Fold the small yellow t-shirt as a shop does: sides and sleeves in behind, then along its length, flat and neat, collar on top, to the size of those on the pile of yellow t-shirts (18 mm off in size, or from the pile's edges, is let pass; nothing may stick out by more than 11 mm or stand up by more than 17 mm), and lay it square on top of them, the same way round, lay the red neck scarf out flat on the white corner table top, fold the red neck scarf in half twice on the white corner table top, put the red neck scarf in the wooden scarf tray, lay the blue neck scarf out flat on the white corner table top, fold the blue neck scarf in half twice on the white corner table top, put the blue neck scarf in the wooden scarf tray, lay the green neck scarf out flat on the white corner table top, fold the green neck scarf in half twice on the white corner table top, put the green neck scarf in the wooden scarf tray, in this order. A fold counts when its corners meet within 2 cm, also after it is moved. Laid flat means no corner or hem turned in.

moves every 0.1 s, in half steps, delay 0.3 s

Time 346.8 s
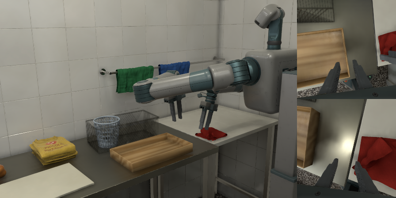C512 R581647700475595482572531562050e674585750 L538623676512599509579485559037e493560594

R542486575491500513500
R540492569489500515497
R534498565487500515500
R529502562487500517500
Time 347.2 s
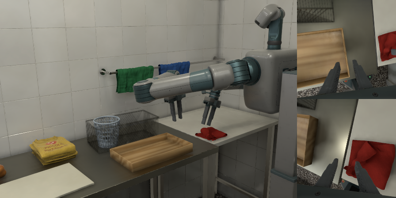C512 R587643711469592477570538560050e689582754 L538623676512599509579485559037e493560594

R527508558487500517500
R525510554489500517500
R522512550489500515500
R520514545491500515500
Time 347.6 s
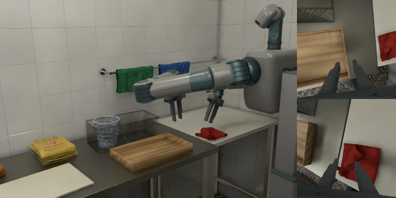C512 R593642722462588471566548557047e703582754 L538623676512599509579485559037e493560594

R517514539493500513500
R515512533495502510500
R510508521
hold
